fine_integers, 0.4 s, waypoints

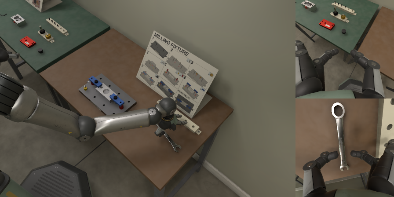R 457 -639 34, 6 -3 -100, 87 -49 7, 28, tips 0 -25 129, 23 103 129, 0 21 131, -23 101 131. L 459 288 175, 75 14 -64, 18 -98 -1, 30, tips 0 24 145, 23 -101 131, 0 -23 146, -23 -100 132. Base. Camera -146 -821 1158, 53 26 -81, 43 -90 0
45719,-63902,3359,26651,15544,596,2821,0,-2456,12919,2303,10255,12922,0,2135,13060,-2303,10077,13089,45935,28806,17523,-27590,-2378,-12873,2990,0,2430,14487,2303,-10092,13074,0,-2330,14636,-2303,-9957,13186,0,0,0

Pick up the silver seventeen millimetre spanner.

45811,-63754,3339,26653,15544,607,2683,0,-2291,12901,2303,10261,12815,0,2035,12960,-2303,10287,12880,45930,28815,17530,-27593,-2383,-12879,3001,0,2444,14482,2303,-10321,12850,0,-2289,14631,-2303,-10365,12794,-19,-14,2
